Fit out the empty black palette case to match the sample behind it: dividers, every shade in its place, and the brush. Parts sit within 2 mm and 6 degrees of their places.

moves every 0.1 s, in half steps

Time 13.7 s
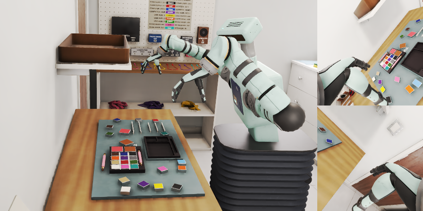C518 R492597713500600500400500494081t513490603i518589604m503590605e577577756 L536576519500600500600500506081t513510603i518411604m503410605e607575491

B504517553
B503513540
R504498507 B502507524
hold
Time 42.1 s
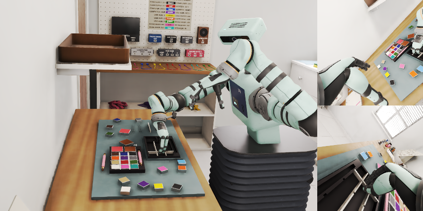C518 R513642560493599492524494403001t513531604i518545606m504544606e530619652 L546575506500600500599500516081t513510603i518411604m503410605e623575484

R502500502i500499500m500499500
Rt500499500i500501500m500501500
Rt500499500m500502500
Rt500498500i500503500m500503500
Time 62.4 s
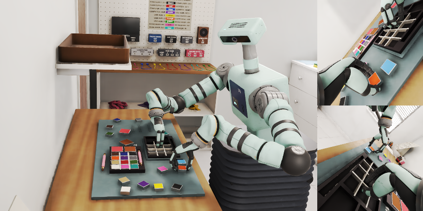C518 R510643576499600495515495401015t513524604i518552605m503552605e531626664 L532644530500600500600500500028t513483605i518443605m504442605e615608485

R503468503501500506500t500491500i500503500
R502458502t500499500
R502458502t500504500
R500462502t500505500
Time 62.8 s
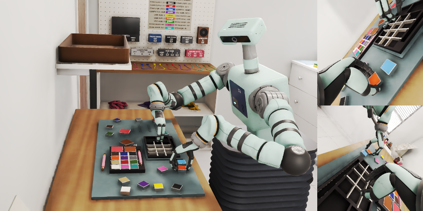C518 R510635576497600495515496401020t513522605i518554605m503554605e528621664 L532644530500600500600500500028t513483605i518443605m504442605e615608485

R502470502t500504500
R502482502
hold
hold
hold
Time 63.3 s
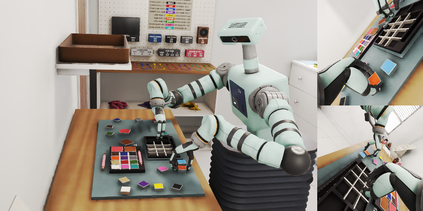C518 R510632576497600495515496401017t513525604i518554605m503554605e527619664 L532644530500600500600500500028t513483605i518443605m504442605e615608485

Re495490503
R502496502e481466518
Re471444527
Re471436529
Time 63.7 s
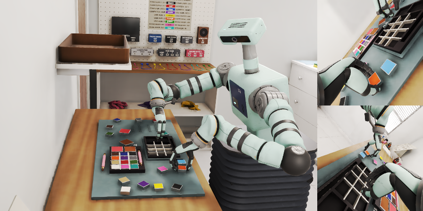C518 R510632576497600495515496401017t513525604i518554605m503554605e523612668 L532644530500600500600500500028t513483605i518443605m504442605e615608485

Re476434524
Re485448516
R501496504
hold
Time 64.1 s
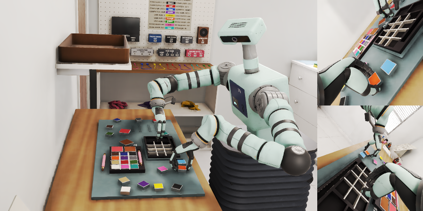C518 R510632576497600495515496401017t513525604i518554605m503554605e520601671 L532644530500600500600500500028t513483605i518443605m504442605e615608485

hold
R503498516500514500500t500498500i500502500m500502500 L502480502
R507502531500530498500t500493500i500507500m500507500 L501462504t500495499i500503500m500502500
R509506549502546498500t500487500i500513500m500513500 L493458516500498500500
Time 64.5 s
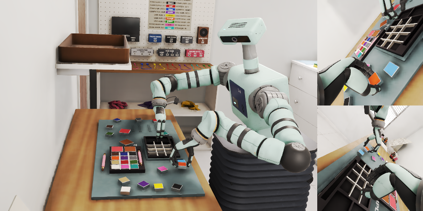C518 R511633579497600495503496400021t513522605i518556605m503556605e519601676 L532640530500600500600500500028t513483605i518443605m504442605e614605485

R510510565502560498500t500488500i500512500m500512500 L480466531t500495499
R511508569501566496500i500508500 L461480556500494500500i500504499e411520513
R511508569501568496500 L445492575500492500500e380540532
R509506570501568496500t500498500 L437494585500492500500e371540547
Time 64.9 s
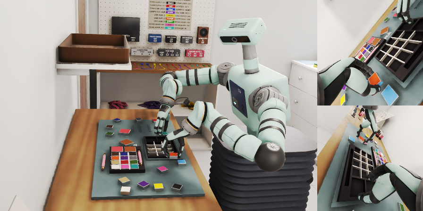C518 R513635595498600498451497413045t513511605i518568605m503568605e520600690 L522636543500600500600500505027t513482605i518443605m504442605e596607488

R511504569503568495500 L438494589500492500500e375534558
R511508561503560497500 L440494591500492502500e384528568
R509510551502550498500 L439496587500492502500e397522572
R508510537502536498500 L447502575500492502500e419518569
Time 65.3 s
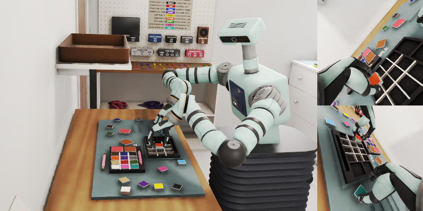C518 R515638608499600499419499441046t513510605i518568605m503568605e522597696 L508636562501600500599499512027t513482605i518443605m504442605e571613502

R506506525503524497500 L456508563500494502500
R505502511502514500500 L471508545500496502500
R503498503 L482508529502496502500
R502496500502500500500 L491502514
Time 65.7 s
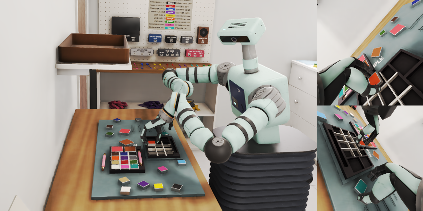C518 R515639610500600500414500448046t513510605i518568605m503568605e522597696 L502638571500600500599500515027t513482605i518443605m504442605e561615512

R502496500
hold
L504498499
hold
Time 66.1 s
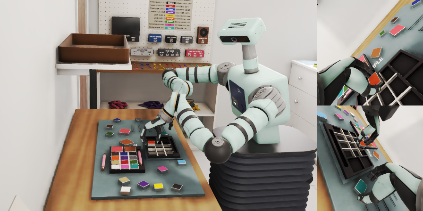C518 R515639610500600500415500448046t513510605i518568605m503568605e522596696 L502638571500600500599500515027t513482605i518443605m504442605e561616512

Lt502495499
hold
R502496500
hold
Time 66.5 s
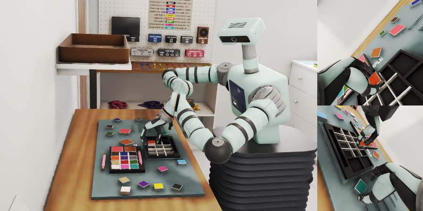C518 R515638610500600500415500448046t513510605i518568605m503568605e521596696 L502638571500600500599500515027t514482604i518443605m504442605e561616512

hold
R504514499t500503500i500497500m500497500 L502502500501502496500
R504528499t500505500i500495500m500495500 L500508498505504493500
R502524500t500505500i500495500m500495500 L500506498
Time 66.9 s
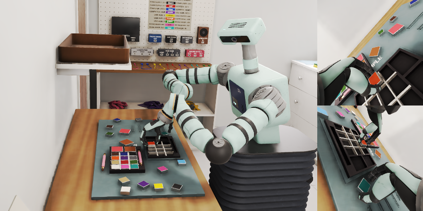C518 R515643610500600500414500448039t513513605i518565605m503565605e522599696 L501640571503600502599497514027t514482604i518443605m504443605e561616512

R502510502t500505500i500495500m500495500 L502502500t499495499m500502499
Rt500504500i500495500m500495500 L502500502497500503500
Rt500504500i500494500m500495500 L502498502493500504500
R502498500t500504500i500494500m500495500 L503498503493500506500
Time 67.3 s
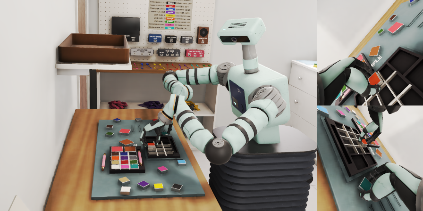C518 R515643610500600500415500448029t513518605i518559606m503559606e522600696 L501640571501600499599499514027t513482604i518443605m504443605e561616512

R502498500t500504500i500494500m500495500 L505500503495500505500
Rt500501500i500499500m500499500
Rt500505499i500497499m500499499
hold
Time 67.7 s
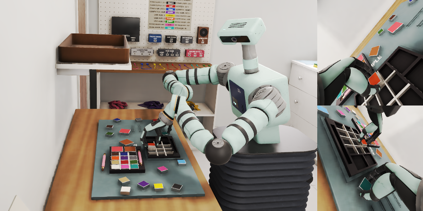C518 R515644610500600500415500448027t513518605i518557606m503558605e522600696 L502641571499600497599501514027t513482604i518443605m504443605e561617512

Rt500506499i500495499m500497499
hold
hold
hold
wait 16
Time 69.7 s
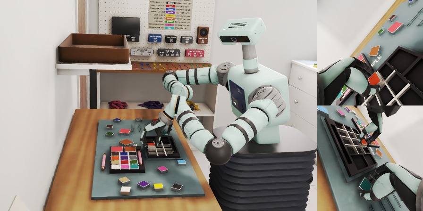C518 R515644610500600500415500448026t513518605i518557606m503557605e522600696 L502641571500600498599501514027t513482604i518443605m504443605e561617512

R502480502 L502498502500506500500t501496500i500503500
R502466502 L502498500502512500500t500498500i500501500m500501500
R502474500 L502498500t500501500i500499500m500499500
R502488500 L502498500500504500500
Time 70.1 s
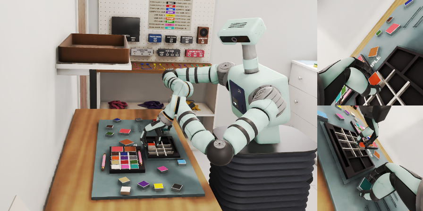C518 R516639610500600500415500448026t513518605i518557606m503557605e522597696 L502641571500600498600501508028t514483605i518443606m504443605e562617511

Lt500502500i500498500m500498500
Lt500502500i500497500m500497500
Lt500504500i500494500m500494500
L502496502500498500500t500507500i500487500m500491500
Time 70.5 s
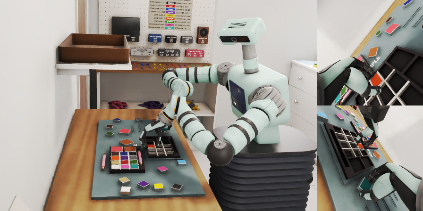C518 R515639610500600500415500448026t513518605i518557606m503557605e521597696 L502641571500600498600501508036t513487605i518438605m504438605e563617511

L502484502498492500500t499504500i500488500
R502494498500498500500 L502472498498488500500i500494500
R504484483498488500500 L498472482i499500500
R508474459498474500500 L493476459i500502500
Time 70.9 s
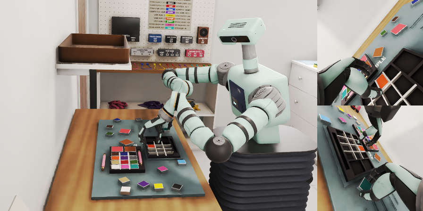C518 R516638608500600500417500445026t513518605i518557606m503557605e521596695 L501637569499600497599501513046t513490605i518430605m504432605e561614511

R511480428500454500500 L488486425500504500500
R513492401500438500500 L481494396500506500500
R513496391500432500500 L478498382502506500500
R515496390498430500500 L478498382502506500500e553496462
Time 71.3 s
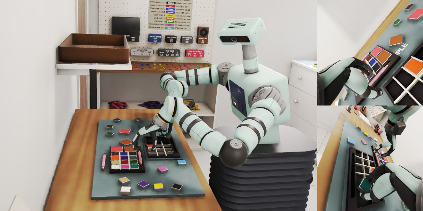C518 R518636586501600501453501412026t513518605i518557606m503557605e519598682 L496636545500600499600500509046t512490605i518432605m504432605e572612500

R515496392496430501500t501506499m500498500 L479496384500506500500e545496470
R514498397496432501500 L479496386500506500500e536494476
R513502407498440500500 L479496386500506500500
R512508422498450500500 L477496386500506502500
